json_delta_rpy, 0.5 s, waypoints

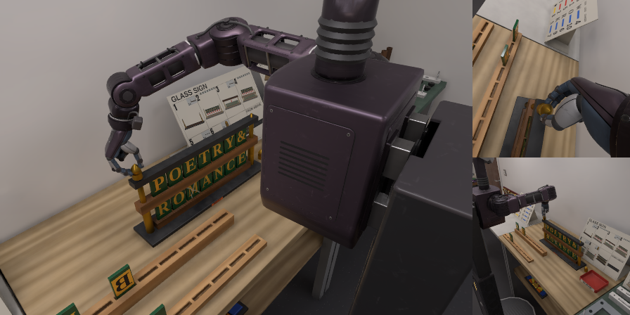R 512 35 244, -21 -34 -91, 50 77 -40, 19, tips 13 24 104, 20 54 105, 5 57 106, -8 35 47, -18 35 43. Base. Camera -86 394 729, 50 -65 -58, -80 -60 -1

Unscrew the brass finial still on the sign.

{"arm": {"position": {"x": -2.5, "y": -1.7, "z": -0.4}, "rotation": {"roll": 0.1, "pitch": 0.5, "yaw": 63.4}, "grip": 0.05, "thumb": {"thumb_x": -0.5, "thumb_y": 19.9, "thumb_z": -7.0}, "index": {"index_x": -1.3, "index_y": -10.9, "index_z": -3.0}, "middle": {"middle_x": -0.2, "middle_y": -12.7, "middle_z": -5.1}, "ring": {"ring_x": -0.1, "ring_y": -0.2, "ring_z": 0.4}, "little": {"little_x": 0.4, "little_y": -0.3, "little_z": 0.2}}, "base": {"forward": -0.2, "left": -0.1, "turn_left": 0.0}}
